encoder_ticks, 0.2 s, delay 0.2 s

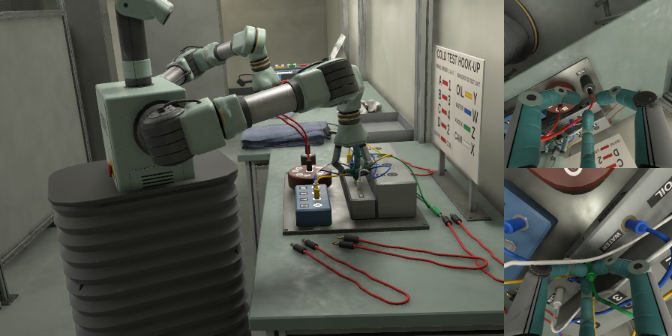R joints 102 7 -111 73 130 -88 100, 578 -15 88, 7 -2 -100, 97 -22 7, 9, tips 0 -10 132, 13 7 133, -12 5 132. L joints 106 56 -83 116 134 -122 -8, 474 290 228, 26 5 -97, 33 94 13, 25, tips 0 21 133, 18 -11 133, -18 -10 132. Torso joints 316. Base. Camera -138 -1248 561, 31 91 -29, 94 -34 -8
3212,2131,781,2875,3522,1045,3189,9,0,-10,132,13,7,133,-12,5,132,3249,2685,1099,3369,3573,659,1954,25,0,21,133,18,-11,133,-18,-10,132,316,0,0,2048

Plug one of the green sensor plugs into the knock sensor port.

3194,2128,778,2869,3506,1057,3183,7,0,6,118,-13,-7,109,13,-7,109,3248,2684,1099,3365,3572,660,1951,26,0,21,132,18,-11,132,-18,-11,132,316,0,0,2048
